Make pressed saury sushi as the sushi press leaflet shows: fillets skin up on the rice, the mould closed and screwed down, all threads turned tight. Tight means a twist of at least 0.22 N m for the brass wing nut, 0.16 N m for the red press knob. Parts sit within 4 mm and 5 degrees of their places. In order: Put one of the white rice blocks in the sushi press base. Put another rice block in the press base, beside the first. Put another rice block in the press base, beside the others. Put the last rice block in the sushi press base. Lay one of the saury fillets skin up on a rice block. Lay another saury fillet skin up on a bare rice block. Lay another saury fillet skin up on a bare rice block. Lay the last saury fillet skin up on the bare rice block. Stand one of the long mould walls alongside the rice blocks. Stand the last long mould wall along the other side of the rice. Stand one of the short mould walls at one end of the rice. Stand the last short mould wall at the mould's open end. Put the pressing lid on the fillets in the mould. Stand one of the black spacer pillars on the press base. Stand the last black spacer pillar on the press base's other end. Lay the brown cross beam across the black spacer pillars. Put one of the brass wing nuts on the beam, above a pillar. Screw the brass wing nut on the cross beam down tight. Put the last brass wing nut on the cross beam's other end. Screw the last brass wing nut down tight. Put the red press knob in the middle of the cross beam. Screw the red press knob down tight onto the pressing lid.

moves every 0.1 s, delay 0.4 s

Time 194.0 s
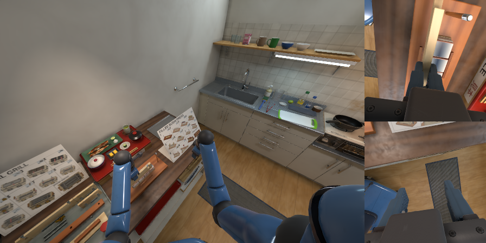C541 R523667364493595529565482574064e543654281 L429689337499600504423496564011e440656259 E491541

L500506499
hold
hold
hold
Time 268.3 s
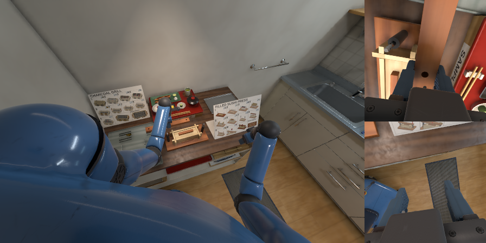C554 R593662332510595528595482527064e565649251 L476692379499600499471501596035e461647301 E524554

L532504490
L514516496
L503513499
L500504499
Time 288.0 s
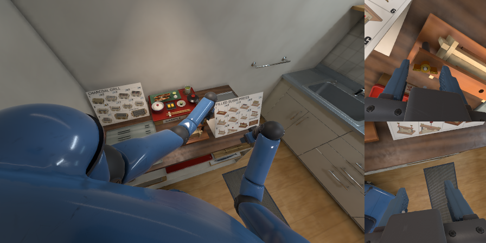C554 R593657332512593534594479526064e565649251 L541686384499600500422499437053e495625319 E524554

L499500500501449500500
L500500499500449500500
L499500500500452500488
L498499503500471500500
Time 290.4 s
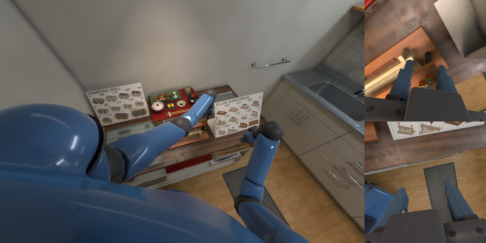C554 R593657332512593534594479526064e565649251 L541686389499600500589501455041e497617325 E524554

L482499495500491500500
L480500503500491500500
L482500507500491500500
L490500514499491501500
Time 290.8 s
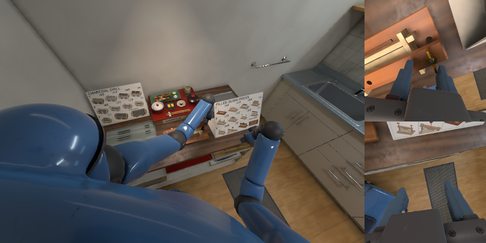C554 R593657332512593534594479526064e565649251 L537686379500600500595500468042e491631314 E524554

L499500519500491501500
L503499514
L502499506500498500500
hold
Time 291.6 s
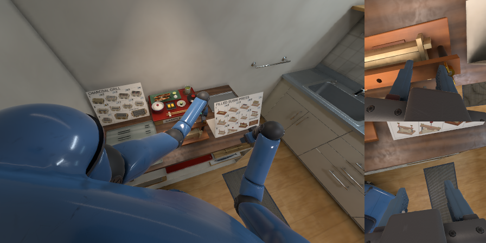C554 R593657332512593534594479526064e565649251 L530686385499600499599501489041e488630317 E524554

L508500515500491500500
L516500505501491500500
L520500498501491500500
L519500494500491500500
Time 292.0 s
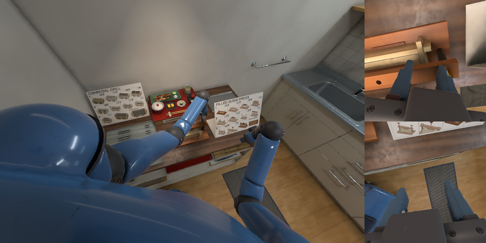C554 R593657332512593534594479526064e565649251 L530686388499600499600501493041e489629319 E524554

L513499485500491499500
L506500476500491499500
L504501471500491500500
L504500471500491500500
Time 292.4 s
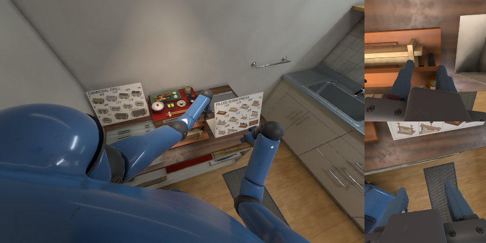C554 R593657332512593534594479526064e565649251 L536686390499600500600501507041e493622323 E524554

L496499478500491500500
L487500486500491500500
L482500492500491500500
L481501496499491500500
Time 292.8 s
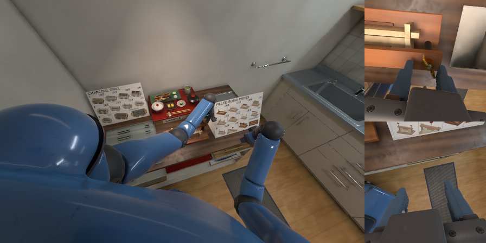C554 R593657332512593534594479526064e565649251 L540687380499600500598501521041e493628316 E524554

L484500507499491501500
L488500518500491501500
L490499522500490500500
L490499522500490500500
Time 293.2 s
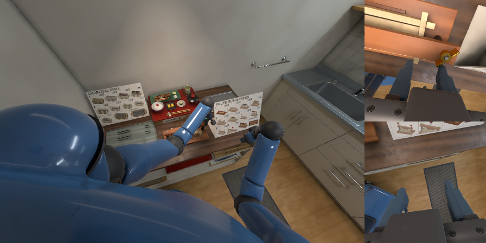C554 R593657332511593534594479526064e564649251 L534686374500600501594500534042e488635310 E524554

L499500518500491500500
L510500512501491500500
L517500509501491500500
L519499506500491500500
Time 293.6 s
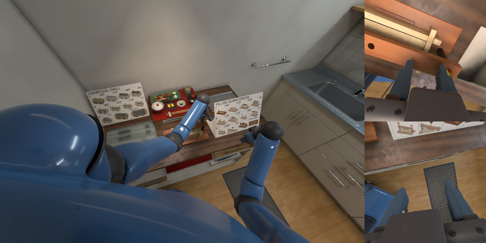C554 R593657332512593534594479526064e565649251 L529686381499600500588501548041e487634314 E524554

L519499495500491500500
L518500483501491500500
L519501477501491500500
L519500477500491499500
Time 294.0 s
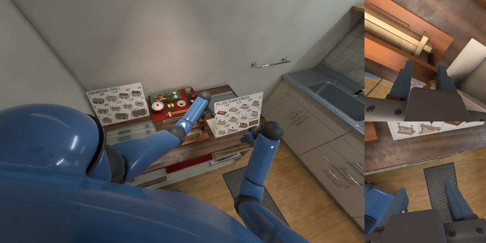C554 R593657332512593534594479526064e565649251 L534687387499600500580501559041e490628319 E524554

L509499479500491499500
L496500482500491500500
L489500484499491500500
L486500487499491500500
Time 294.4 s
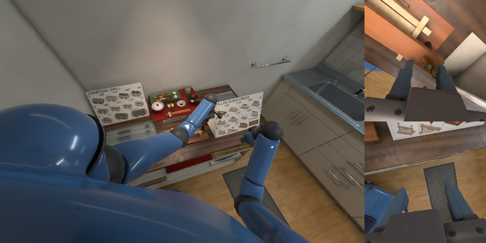C554 R593657332512593534594479526064e565649251 L542687380499600500571500570041e494628316 E524554

L483501497500491500500
L481500508500491500500
L479499513500491501500
L479500513500491501500
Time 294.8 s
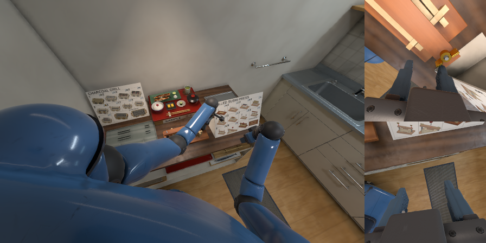C554 R593657332511593534594479526064e564649251 L540687372500600500560500580042e492633310 E524554

L489500515500491500500
L502500517500491500500
L509499517500490500500
L513499515500490500500
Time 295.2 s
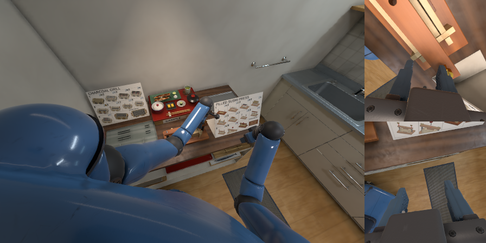C554 R593657332512593534594479526064e565649251 L532687376499600500549500587041e488636310 E524554

L519500505501491500500
L523501496501492500492
L517505497500495500500
L507509503
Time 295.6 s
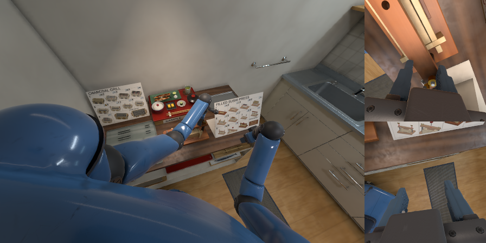C554 R593657332512593534594479526064e565649251 L533687382499600499536501593041e489632315 E524554

L502506504
L500502501
hold
L500500500500500500465
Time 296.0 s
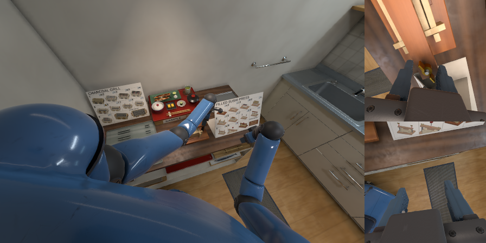C554 R593657332512593534594479526064e565649251 L541689383499600500526501596041e494626318 E524554

hold
hold
hold
hold
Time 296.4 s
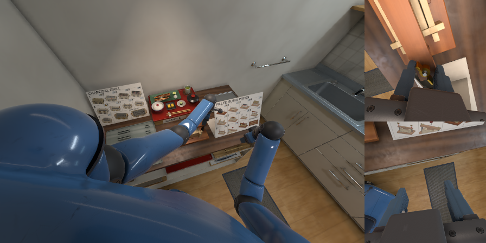C554 R593657332512593534594479526064e565649251 L541690383499600499526501596027e495625319 E524554

hold
L500500501500515500500
L500500501500529499500
L500500500500533499500
L500500500500534500500
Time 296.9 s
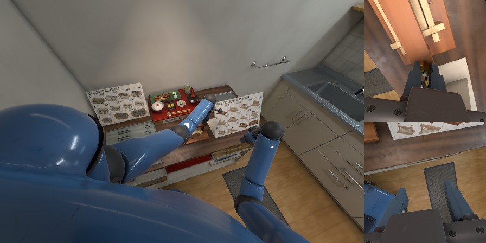C554 R593657332512593534594479526064e565649251 L541690383499600499526501596016e495625319 E524554

L500500500500534500500
L500500500500533500500
L500500500500533500500
L500499500500534500500
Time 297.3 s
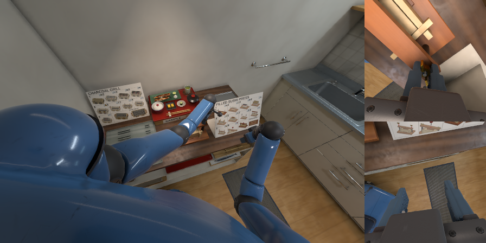C554 R593657332512593534594479526064e565649251 L541690383499600500563501578016e494625319 E524554

L500499500500534500500
L500499500499533500500
L500499500499530500500
L500499500500526500500
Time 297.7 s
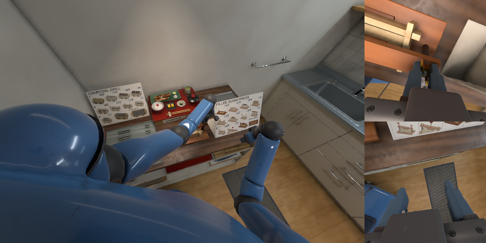C554 R593657332512593534594479526064e565649251 L541690384499600500593501537016e495625319 E524554

L500499500500520500500
L500499500500514500500
L500499500500508500500
hold
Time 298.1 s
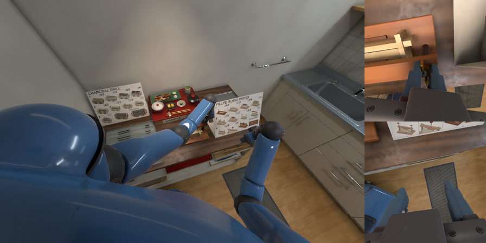C554 R593657332512593534594479526064e565649251 L541690384499600500600500491016e495625319 E524554

hold
L499499500500502500515
hold
hold
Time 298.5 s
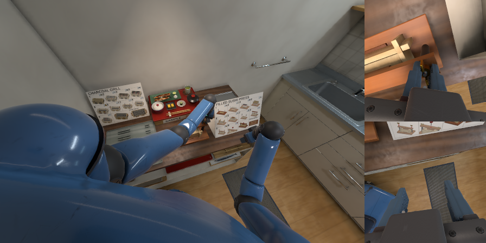C554 R593657332512593534594479526064e565649251 L541690383500600500597500475016e494625319 E524554

hold
hold
L500500500
hold
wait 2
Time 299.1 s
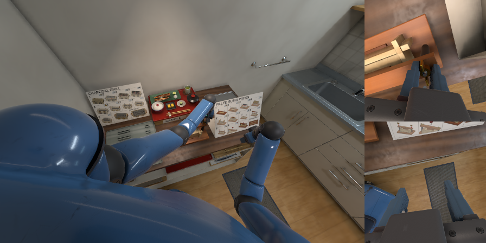C554 R593657332512593534594479526064e565649251 L541690384500600500597500475029e494626319 E524554

hold
L498487499
L493476499
L476477498
L458485496
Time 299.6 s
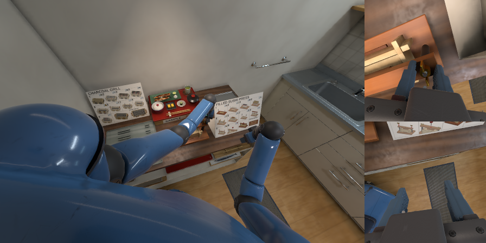C554 R593657332512593534594479526064e565649251 L541690384500600500596500474031e494625319 E524554

L446494495500499501500
L440501495
L439504495499498500500
L440504495
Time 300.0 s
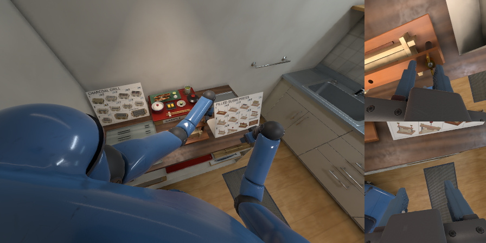C554 R593657332511593534594479526064e564649251 L536682383500600500596500474031e491629317 E524554

L440503495
L440503495500499501500
L439504494
L440504495500499501500
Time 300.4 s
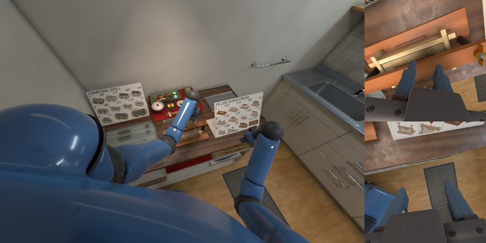C554 R593657332512593534594479526064e565649251 L511681381500600500597500475031e478639310 E524554

L440503495
L441503495500499500500
L443504495500498500500
L449507496
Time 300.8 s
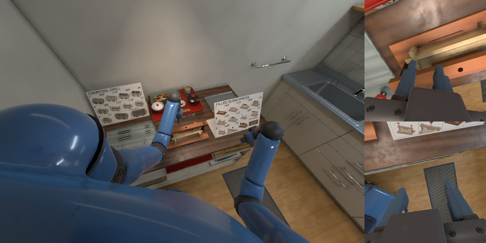C554 R593657332511593534594479526064e565649251 L484683379500600500597500477031e465645304 E524554

L467514497
L485519498
L496514500
hold
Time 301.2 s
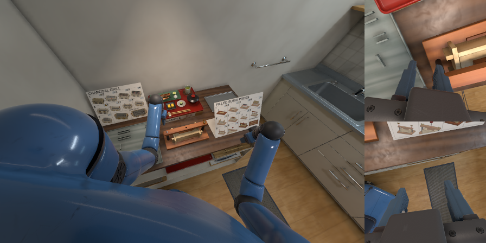C554 R593657332512593534594479526064e565649251 L458684376500600500598500479031e456648300 E524554

L501500500
hold
B499500501
B492500511
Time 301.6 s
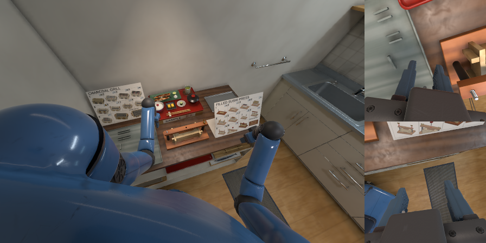C554 R593657332512593534594479526064e565649251 L449691376500600500598500479031e453649298 E524554

B481501528
B470501545
B464501552
B465501550
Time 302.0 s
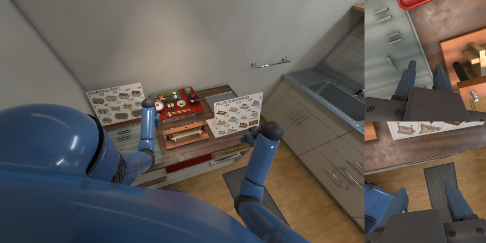C554 R593657332512593534594479526064e565649251 L449691376500600500598500479031e453649297 E524554

B473501538
B487500519
hold
hold
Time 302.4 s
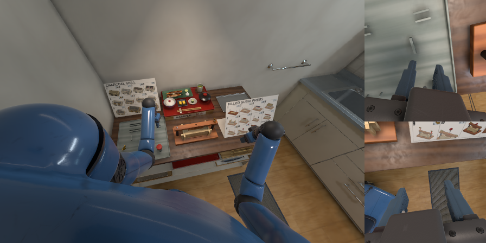C554 R593657331511593534594479526064e564649250 L448691375499600500598501479031e453649296 E524554

hold
hold
hold
hold
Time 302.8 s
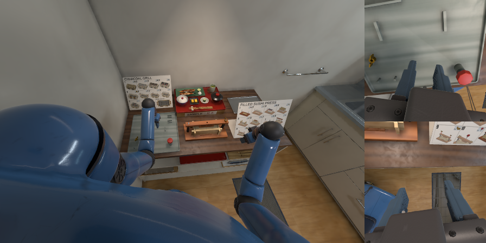C554 R594656333512593535594478526064e567649253 L450690377500600501598500479031e455649300 E524554

hold
hold
hold
L490507499500501500500
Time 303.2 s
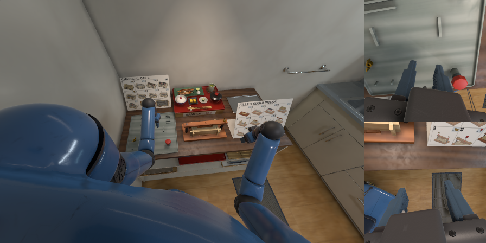C554 R593657331511593534594479526064e564649250 L449691375500600500598500479031e453649297 E524554

L475513493500502500500
L462519488500503500500
L454524486500503500500
L450528485500504500500
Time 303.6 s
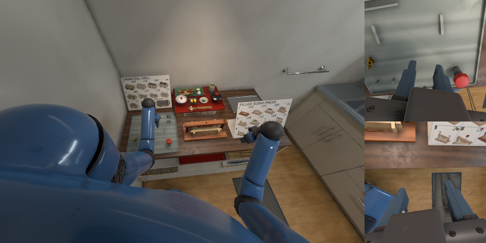C554 R593657332512593534594479526064e565649251 L449691376500600500598500479031e453649298 E524554

L449528486500504500500
L451527487500504500500
L454525488500504501500
L462520489500503501500
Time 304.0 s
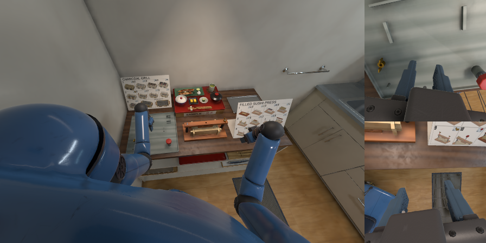C554 R593657332512593534594479526064e565649251 L434699372500600500597500475031e450650294 E524554

L472514492501502501500
L485507496
hold
hold
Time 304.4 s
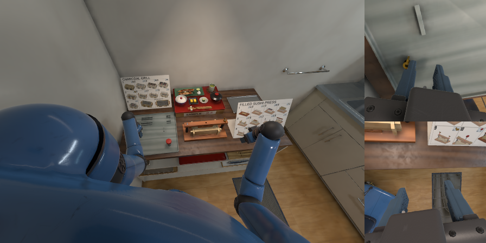C554 R593657332511593534594479526064e565649251 L412712365500600499595499469031e443650292 E524554

hold
L500508500499501500500
L499517500499502500500
L499518500500502500500
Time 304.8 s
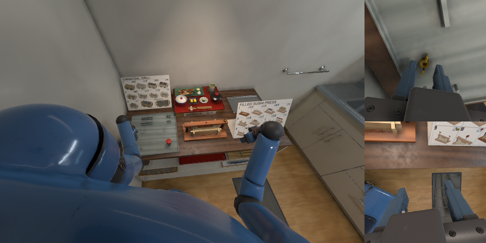C554 R593657332512593534594479526064e565649251 L405716363500600500595500467031e441650292 E524554

L500515501500502500500
L500509501
L500502500
L500500499501500500468
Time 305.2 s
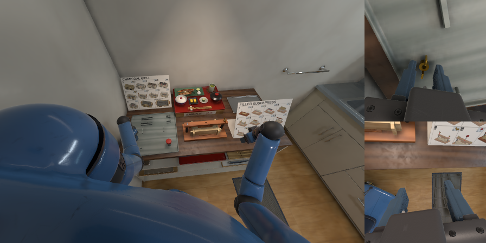C554 R593657332512593534594479526064e565649251 L404719363500600499594500466031e440649293 E524554

hold
L500500500
hold
hold
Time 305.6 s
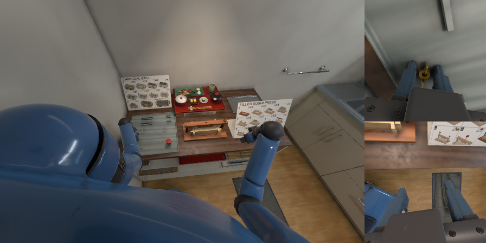C554 R593657332512593534594479526064e565649251 L404724363500600499593500464031e440649294 E524554

hold
hold
hold
hold
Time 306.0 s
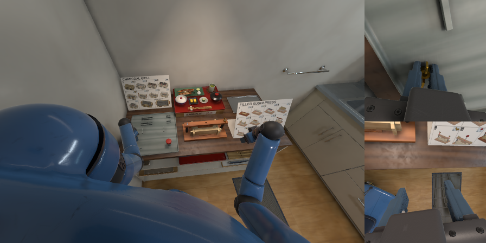C554 R593657332512593534594479526064e565649251 L404724363500600500593500464017e440649293 E524554

hold
L499500500
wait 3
L501487500
L505473500500501500500
L522468503499506500500
L540470506499510500500
L552475508500512500500
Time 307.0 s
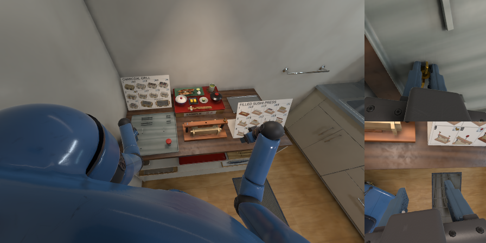C554 R593657332512593534594479526064e565649251 L404724363500600500593500464016e440649294 E524554

L558479509500514499500
L560480509500514499500
L559480510500514499500
L559481509500514499500
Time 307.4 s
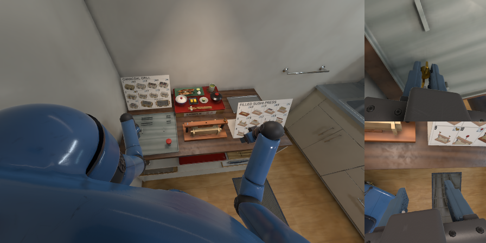C554 R593657332512593534594479526064e565649251 L414711365499600500590500457016e444650291 E524554

L559481509500514499500
L560480510500515499500
L560480510500515500500
L560481510500514500500
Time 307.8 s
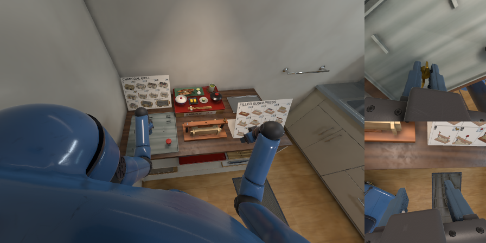C554 R593657332512593534594479526064e565649251 L439702369499600500579500439016e451651290 E524554

L559481510499514499500
L559480509499514499500
L559480509500514499500
L557481509500514499500
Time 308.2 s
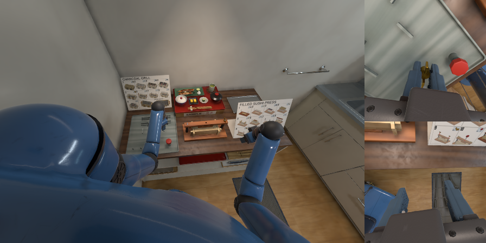C554 R593657332512593534594479526064e565649251 L466693373499600500563501422016e458650295 E524554

L552485508500512500500
L536500506500508500500
L518514503501505499500
L506512501501502499500
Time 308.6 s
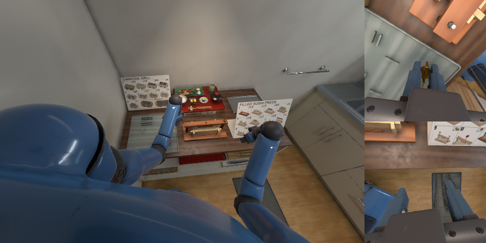C554 R593657332512593534594479526064e565649251 L492685377500600499545500411016e468645304 E524554

L500504499
hold
hold
L500500500
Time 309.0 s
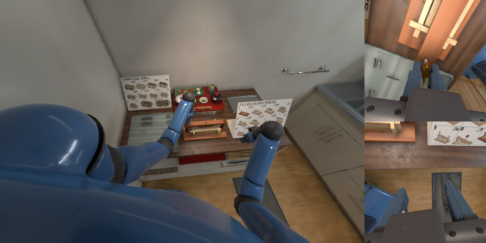C554 R593657332512593534594479526064e564649251 L508684380499600500532500405016e476641309 E524554

L500502500
L500504501
L499505501
L499505500
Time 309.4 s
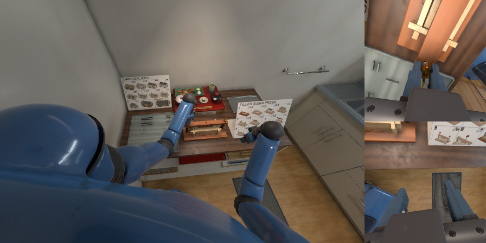C554 R593657332512593534594479526064e565649251 L509685380500600500532500405016e476641309 E524554

L500505499
L500506500
L500506500
L500505500
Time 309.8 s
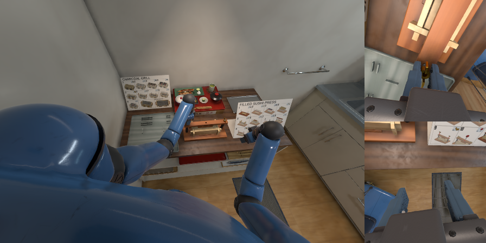C554 R593657332512593534594479526064e565649251 L509687380500600500532500405016e476641309 E524554

L500500500
L499500500
hold
hold
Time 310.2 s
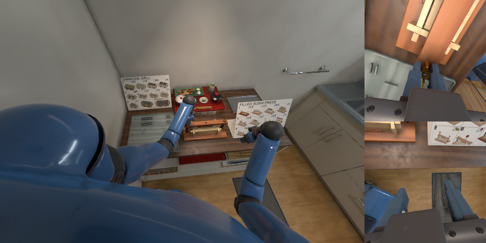C554 R593657332512593534594479526064e565649251 L509689380500600500532500405016e476641308 E524554

hold
hold
L498500499500522500500
L498500499500544500500
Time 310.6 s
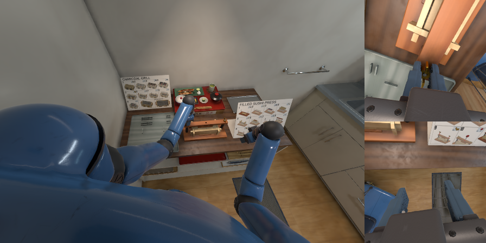C554 R593657332512593534594479526064e565649251 L509689380500600500532500405016e476641308 E524554

L498500499500551500500
L498500500500551500500
L498500500500551500500
L498500501500552500500
L498500501500552500500
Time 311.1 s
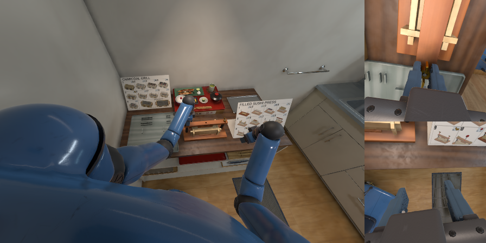C554 R593657332511593534594479526064e564649251 L509689380500600500500500400016e475641308 E524554

L498500501500548500525
L498500501500530500500
hold
L499500501500502500500
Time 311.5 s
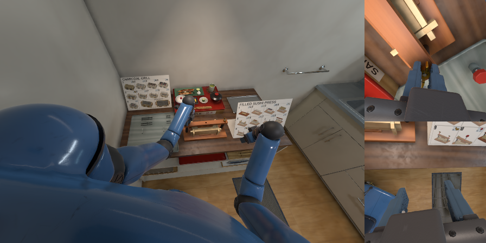C554 R593657332512593534594479526064e565649251 L509689380500600500430500429016e475641308 E524554

L500499501
hold
L501498500
L504494501
